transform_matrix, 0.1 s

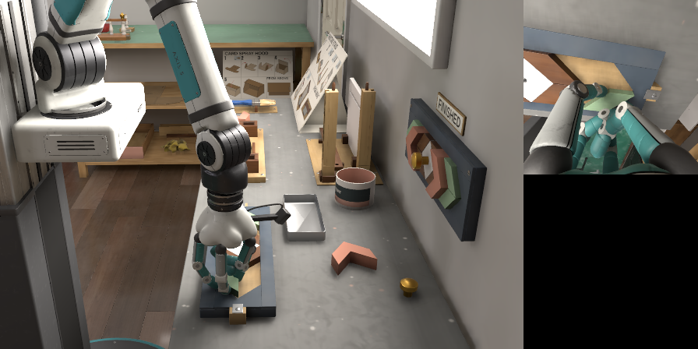R 385 -309 38, 0 0 -100, -70 -71 0, 27, tips 0 -22 147, -21 7 87, 12 17 147, -12 17 147, 14 5 113. Base. Camera 436 -1163 622, 1 91 -41, 100 -1 0
matrix: 0.709 -0.705 0.001 0.385 -0.705 -0.709 -0.004 -0.309 0.003 0.002 -1.000 0.038; gripper: 0.027; thumb: 0.000 -0.022 0.147; index: -0.021 0.007 0.087; middle: 0.012 0.017 0.147; ring: -0.012 0.017 0.147; little: 0.014 0.005 0.113
base: 0.000 0.000 0.000

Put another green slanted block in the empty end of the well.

matrix: 0.709 -0.705 0.001 0.385 -0.705 -0.709 -0.003 -0.309 0.003 0.001 -1.000 0.037; gripper: 0.012; thumb: 0.000 -0.021 0.145; index: -0.020 0.006 0.092; middle: 0.013 0.016 0.146; ring: -0.013 0.017 0.147; little: 0.017 0.006 0.108
